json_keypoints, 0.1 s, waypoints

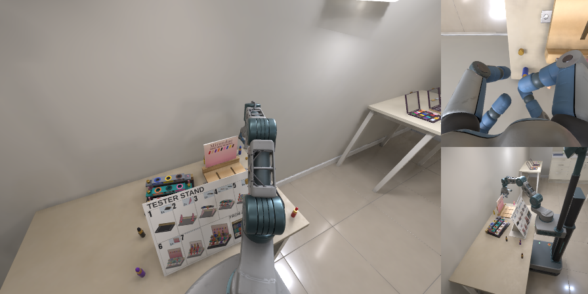R 666 -379 137, 16 -16 -97, 74 68 1, 25, tips 0 -22 157, 21 0 124, 0 22 157, -21 0 125. Base. Camera 18 127 758, 70 -33 -63, -43 -90 0
{"arm": {"points": [646.2, -359.9, 253.9, 649.1, -394.6, 136.9, 682.1, -364.2, 137.4], "thumb": [0.0, -22.1, 157.4], "index": [20.7, 0.0, 124.4], "middle": [0.0, 21.8, 157.3], "ring": [-20.5, 0.0, 124.9]}, "base": [0.0, 0.0, 0.000]}

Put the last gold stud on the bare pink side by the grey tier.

{"arm": {"points": [646.8, -361.3, 215.3, 647.8, -393.5, 97.6, 681.9, -364.8, 98.5], "thumb": [0.0, -22.6, 157.6], "index": [20.8, 0.0, 124.3], "middle": [0.0, 22.4, 157.8], "ring": [-20.6, 0.0, 124.8]}, "base": [0.4, 0.0, -0.001]}
